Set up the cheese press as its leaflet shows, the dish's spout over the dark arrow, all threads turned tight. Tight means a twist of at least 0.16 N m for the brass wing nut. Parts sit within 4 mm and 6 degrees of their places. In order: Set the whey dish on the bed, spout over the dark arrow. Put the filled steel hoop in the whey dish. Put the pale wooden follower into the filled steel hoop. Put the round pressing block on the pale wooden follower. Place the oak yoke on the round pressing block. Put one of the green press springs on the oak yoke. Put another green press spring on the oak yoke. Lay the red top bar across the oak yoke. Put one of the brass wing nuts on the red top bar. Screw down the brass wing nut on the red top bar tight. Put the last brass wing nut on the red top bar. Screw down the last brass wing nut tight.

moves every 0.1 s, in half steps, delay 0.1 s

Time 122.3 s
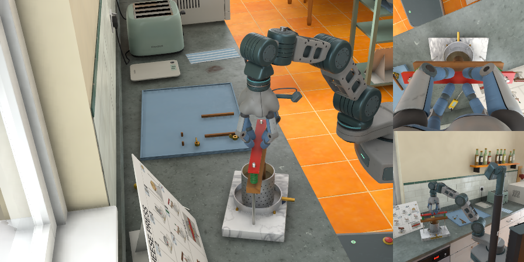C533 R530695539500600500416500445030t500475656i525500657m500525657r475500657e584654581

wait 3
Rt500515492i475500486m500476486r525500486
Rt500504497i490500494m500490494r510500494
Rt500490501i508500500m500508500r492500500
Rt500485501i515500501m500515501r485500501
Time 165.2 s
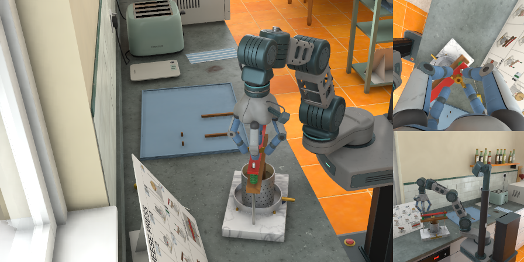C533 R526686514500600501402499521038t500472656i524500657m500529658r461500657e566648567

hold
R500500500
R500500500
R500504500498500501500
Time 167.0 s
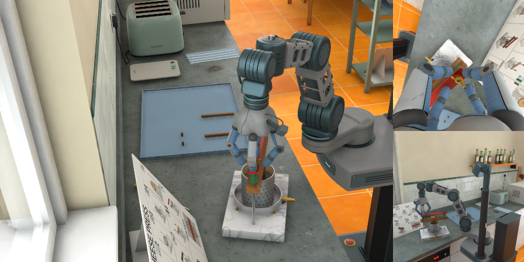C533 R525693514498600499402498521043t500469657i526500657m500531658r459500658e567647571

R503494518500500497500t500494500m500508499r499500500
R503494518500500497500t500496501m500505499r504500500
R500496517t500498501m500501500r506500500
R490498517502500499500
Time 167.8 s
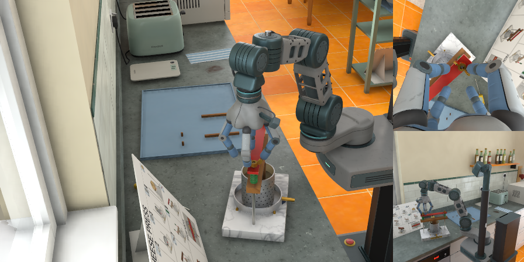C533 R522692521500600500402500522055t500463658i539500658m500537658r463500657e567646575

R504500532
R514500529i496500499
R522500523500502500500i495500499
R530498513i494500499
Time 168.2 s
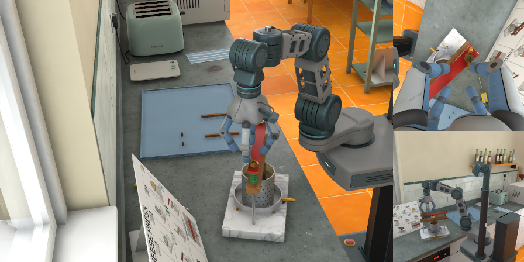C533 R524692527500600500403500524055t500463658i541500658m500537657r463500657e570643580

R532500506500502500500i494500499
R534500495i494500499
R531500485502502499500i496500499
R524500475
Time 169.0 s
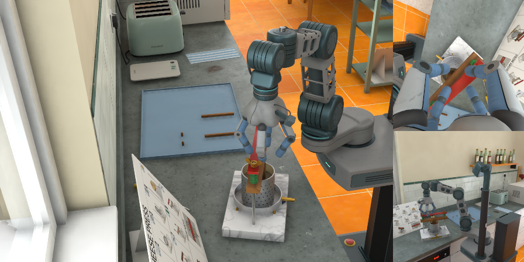C533 R532692520500600500404500528055t500463658i531500656m500537657r463500657e573643577

R478502477i508500502
R472502489500502500500i509500502
R469500498i508500502
R467500509500504500500i507500502
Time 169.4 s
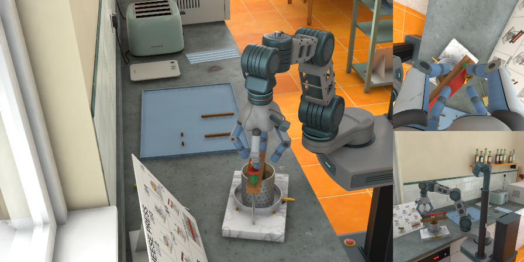C533 R527692517500600500404500528055t500463658i538500657m500537657r463500657e569645572

R470500517i505500501
R479500525500504500500
R489498528i499500500
R498500531500504500500i497500499
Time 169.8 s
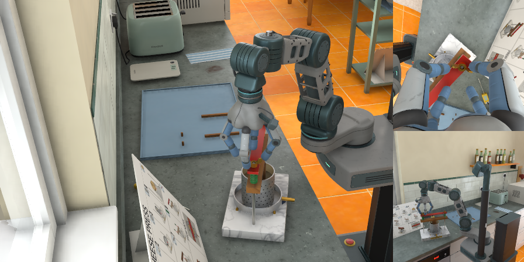C533 R522692522500600500405500530055t500463658i544500659m500537657r463500657e568645575

R507500530i495500499
R518500524500502500500i493500499
R523498518500502500500i492500498
R517498510i491500498
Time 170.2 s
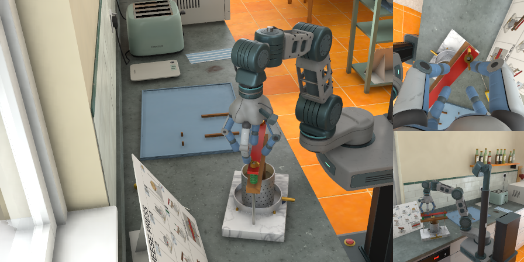C533 R525692526500600500405500532055t500463658i543500659m500537657r463500657e571643580

R510500503i491500498
Ri492500498
hold
Ri495500499
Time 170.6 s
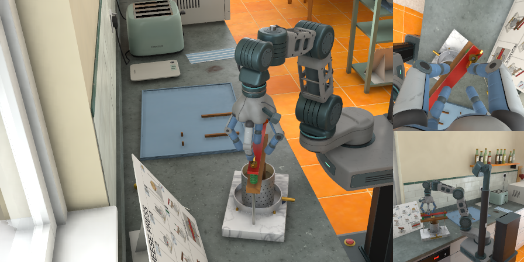C533 R526693527500600500406500533055t500463658i536500657m500537657r463500657e572643580

hold
hold
R511500502
R522500503i499500500
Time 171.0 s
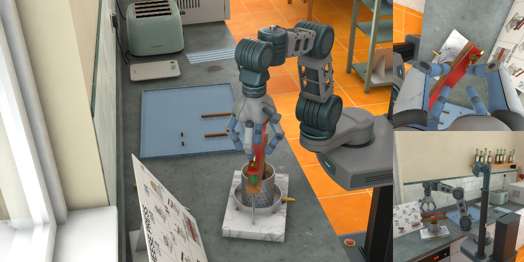C533 R527693527500600500406500533055t500463658i535500657m500537657r463500657e572643581

R530498497501502502500
R529498486i501500500
R522500476500502500500
R514502472i503500501
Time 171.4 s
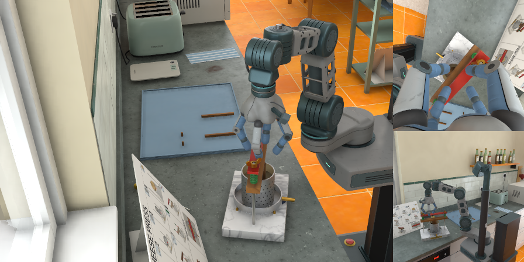C533 R532692525499600500406499534055t500463658i533500656m500537657r463500657e575642581

R505502469500502500500i504500501
R495502469500502500500i506500502
R485502474500502500500i507500502
R479502478500502500500i508500502
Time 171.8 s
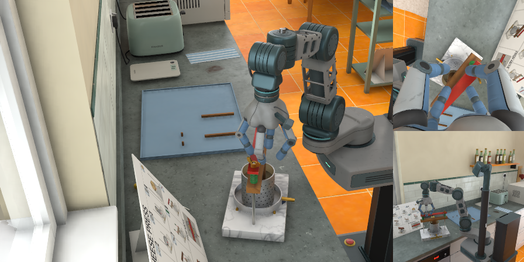C533 R532692519500600500407499536055t500463658i533500656m500537657r463500657e573644575

R472502486i508500502
R468500497500504500500i507500502
R467500509i506500501
R471500519
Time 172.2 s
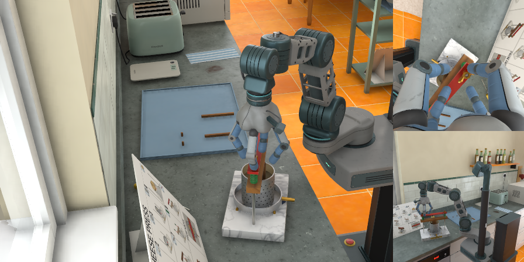C533 R526692517500600501407500537055t500463658i540500658m500537657r463500657e569645572

R479500523500502500500i502500500
R487500530500504500500i499500500
R497500532500504500500i497500499
R507500532500504500500i495500499e508490534
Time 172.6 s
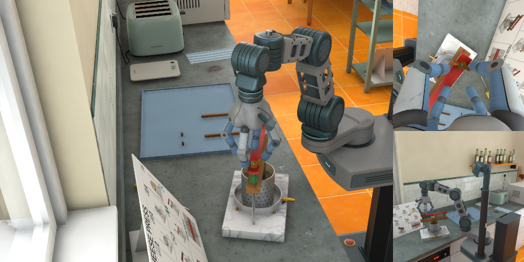C533 R523693523500600500408500539055t500463658i544500659m500537657r463500657e569645576

R519500526i494500499
R525498521500502500500i493500499
R531498512500502500500i491500498
R534500502500502500500i491500498
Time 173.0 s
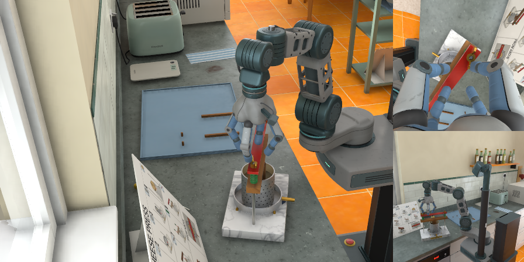C533 R527693527499600500409499541055t500463658i541500658m500537657r463500657e572642582

R533502491i492500498
R529500481500502500500
R520500473
R512500469500502500500
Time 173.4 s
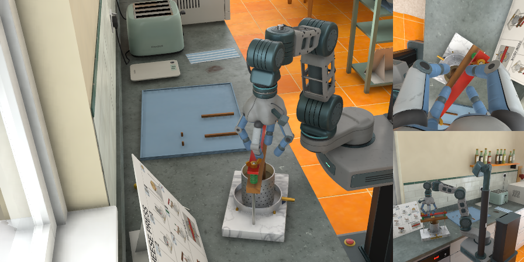C533 R533693524499600500409499543055t500463658i532500656m500537657r463500657e575642581

R502502469i503500501
R493502470500502500500i505500502
R484502475i507500502
R476502481500502500500i508500502
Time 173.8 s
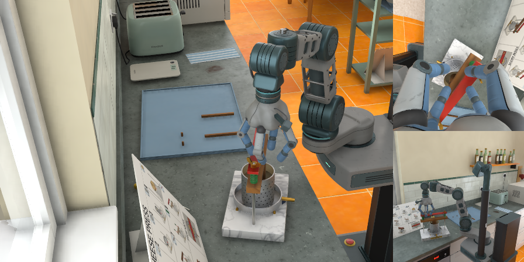C533 R532693518499600500410499544055t500463658i531500656m500537657r463500657e573644575

R470502490i509500502
R469502498500502500500i510500502
R470500510500504500500i508500502
R473500520
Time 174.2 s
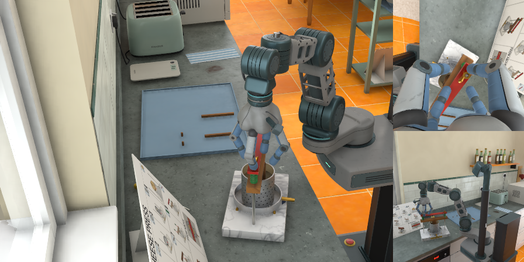C533 R527693517499600500411499545055t500463658i539500658m500537657r463500657e569645573

R480500527500504500500i503500501
R488500531
R500498530500504500500i498500500
R510500530i496500499
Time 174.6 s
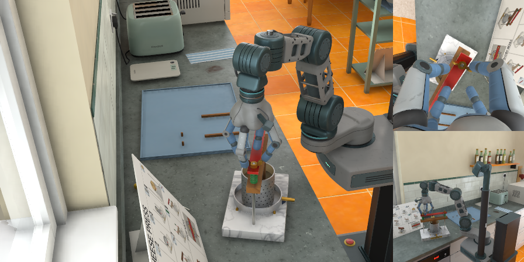C533 R524693523500600500412499547055t500463658i544500659m500537657r463500657e569644577

R519500526500502500500i494500499
R527500520500502500500i492500498
R532498509i491500498
R535500497502502499500i490500498
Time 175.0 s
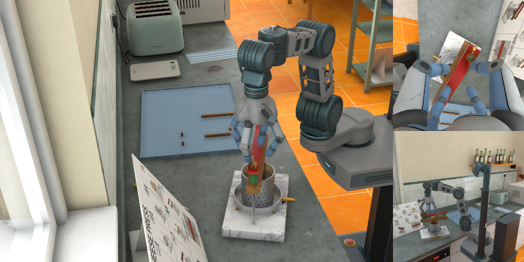C533 R528693527499600500413499549055t500463658i542500658m500537657r463500657e574642582

R532500486i492500498
R527500480500502500500i494500498
R518500474i497500499
R510502470500502500500i501500500
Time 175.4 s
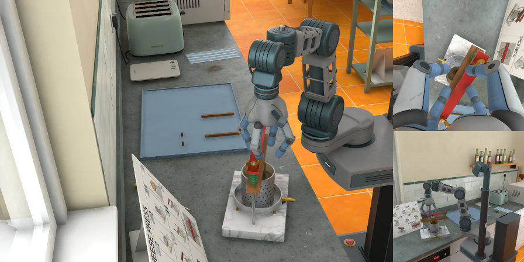C533 R534693524499600500413499550055t500463658i532500656m500537657r463500657e576642580

R499502468i503500501
R490502470500502500500i505500502
R481502474i506500502
R474502482500502500500i508500503
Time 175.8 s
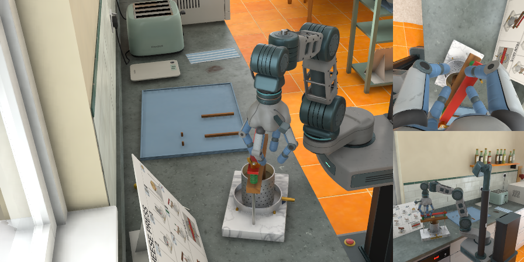C533 R533693517499600500414499551055t500463658i531500656m500537657r463500657e574644575

R470502493i509500503
R467500502500504500500i510500503
R475500506500500500500i508500502
R485500504500494500500i506500501
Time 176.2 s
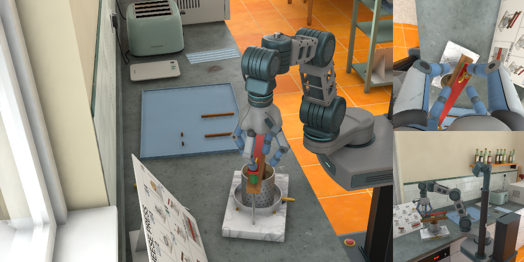C533 R527693517500600501415499552055t500463658i539500658m500537657r463500657e570645572

R493500498500486500500i503500500
R493500490500480500500i501500500
R492500486500476500500i498500499
R494500485500476500500i496500499
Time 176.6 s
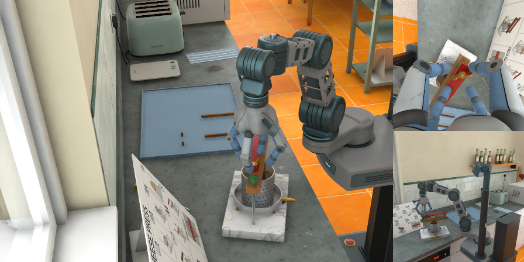C533 R525693515500600501408500540055t500463658i542500659m500537657r463500657e568646570

R494500489500480500500i496500499
R496500491500484500500
hold
hold
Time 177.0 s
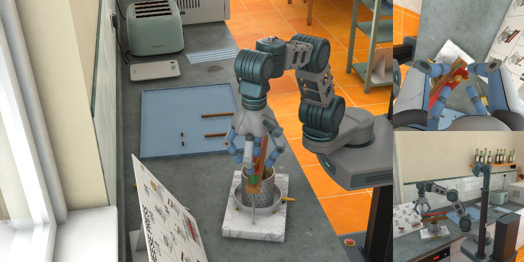C533 R524693513500600501404500529055t500463658i538500658m500537657r463500657e567648568

R500500500
hold
hold
Rt500513501i494500502m500494502r506500502
hold
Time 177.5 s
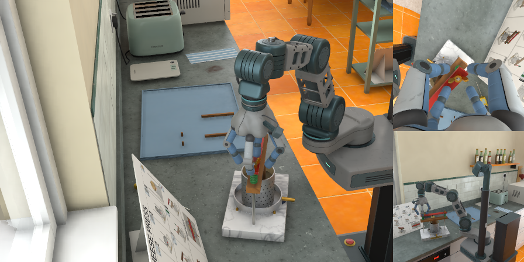C533 R524693513500600501404500530052t500465658i537500658m500536658r464500658e567648568

Rt500514499i494500501m500494501r506500501
Rt500508499i491500500m500491500r509500500
Ri490500499m500490499r510500499
Ri490500499m500490499r510500499
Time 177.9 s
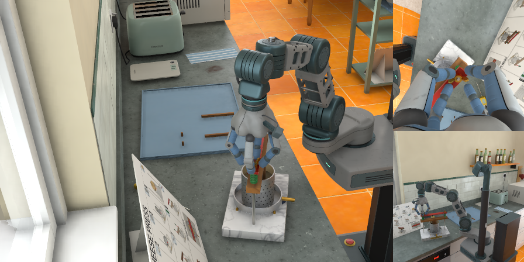C533 R524693513500600501404500530028t500479658i528500659m500527659r473500659e567648568

Ri492500499
Rm500496499r504500499
Ri498500499
hold
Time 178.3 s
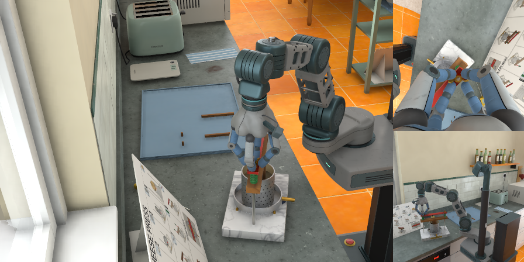C533 R524693513500600501404500530021t500480658i520500658m500520658r480500658e567648568

hold
R500500500498544501500
R500500500498590501500
R500500500500610500500
R500500500500604500500i499500500
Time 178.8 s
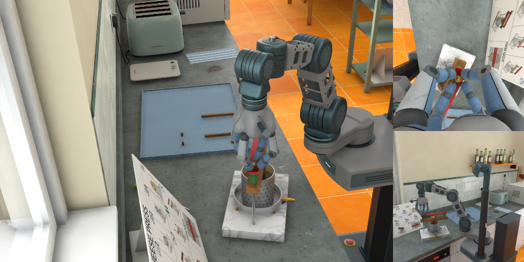C533 R524693513500600500431500573021t500480658i521500658m500520658r480500658e568647567

R500500500500572500500
R501500502500536500500i498500500r501500499
R500500500500518500500r502500499
R500500500500514500500i496500499r503500498
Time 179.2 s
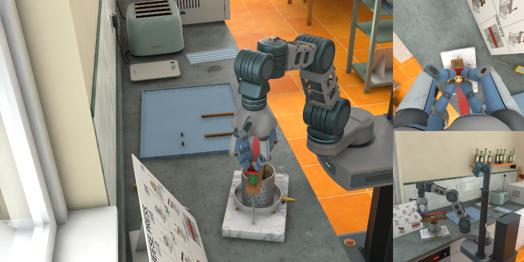C533 R524693513500600500461500592021t500480658i521500658m500520658r479500658e569647566

R500500500500510500500i495500498
R500500500500506500500
R500500500500506500500
R503500500500506500500
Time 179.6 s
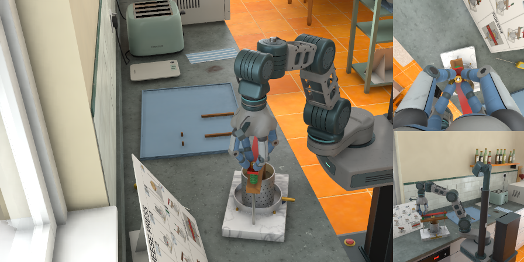C533 R524693513500600500466499594021t500480658i520500658m500520658r479500657e569647566

R503500500500506500500
R501498502500506500500
R500498500500506500500
R500500500500506500500
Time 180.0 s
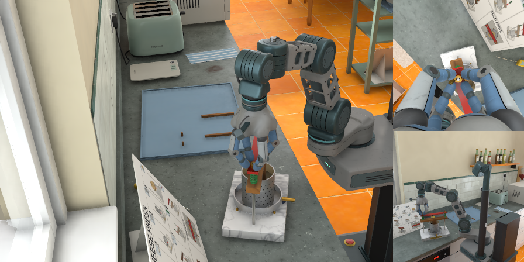C533 R524693513499600500469499595021t500480658i520500658m500520658r479500657e570647566

R503500500500506500500
R503500500500506500500
R500498500499508498500
R500498500499508498500
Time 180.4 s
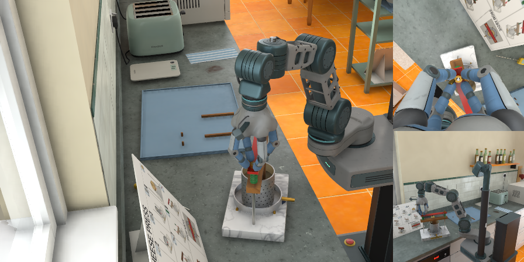C533 R524693513500600500472500596021t500480658i520500658m500520658r479500657e570647566

R500500500500510500500
R503500500500514500500
R503500500500514500500
R500500500500514500500
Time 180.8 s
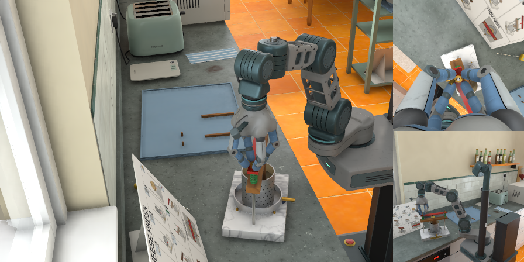C533 R524693513500600500479500598021t500480658i521500658m500520658r479500657e570647566

R500500500500498500500i499500499r502500500
Ri498500499r504500500
Ri497500498r505500500
Ri496500498r506500499
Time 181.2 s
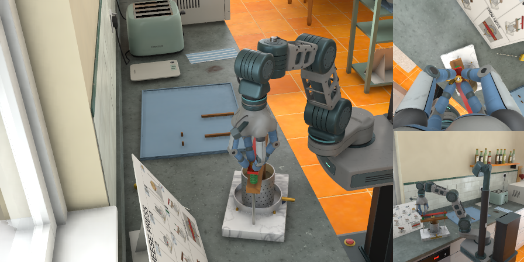C533 R524693513500600500477500597021t500480658i521500658m500520658r479500658e570647566

R500500500500504500500i494500498
R500498500i495500498
R500474500498502501500i498500499r501500499
R500448503494500505500t500499500i501500500m500501500r499500500
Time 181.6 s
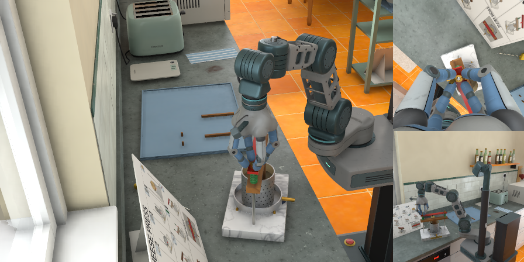C533 R524692513500600500477500597021t500480658i522500658m500520658r478500659e570647566

R503432508478500521500t500497500i503500500m500503500r498500499
R507436517462500536500t500490500i511500500m500510500r489500500
R513434528451500544500t500479500i521500500m500521500r478500499
R515432534448500548500t500474500i530500500m500531500r469500499
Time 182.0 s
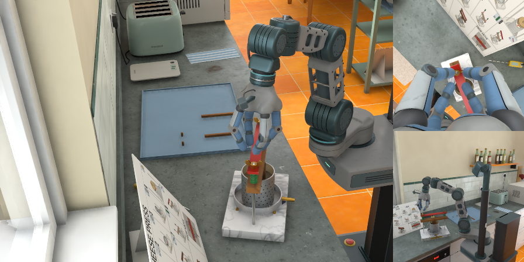C533 R525678516478595476475518595040t500470658i531500658m500529658r470500658e585641581

R517416543460502540500t500468500i536500499m500537499r464500499
R516398555476502528500t500470499i529500499m500531499r470500499
R517394567491502514500
R523402575501504504500
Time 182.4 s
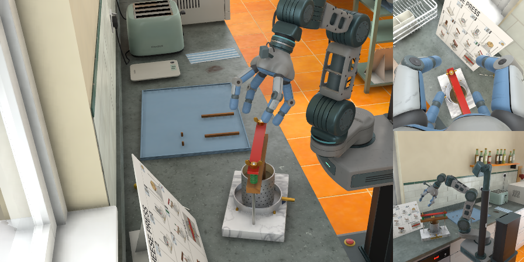C533 R528658526458581458470532590113t500433657i566500658m500566657r434500658e600642597

R536430583501504504500t500497500
R545462588496504508500
R541492572493502510500i501500500
R529514546493502510500
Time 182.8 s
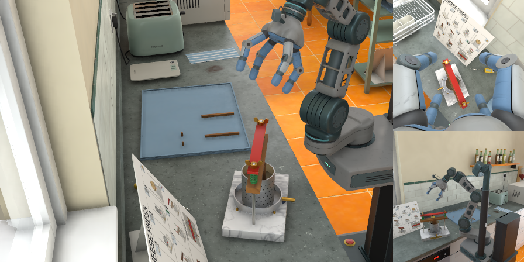C533 R536648543452576457471533590120t500430657i569500657m500569657r431500657e606646608

R511518519
hold
R500500500500500500500
R500500500
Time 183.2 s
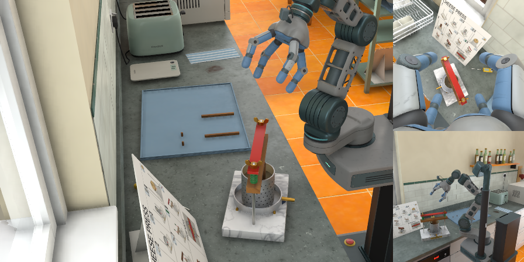C533 R537650545450574456470533589120t500430657i569500657m500569657r431500657e610648611

hold
hold
hold
hold
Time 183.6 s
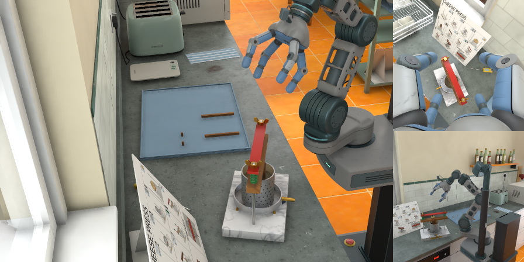C533 R537650545450574456470533589120t500430657i569500657m500569657r431500657e611648611

hold
hold
hold
hold
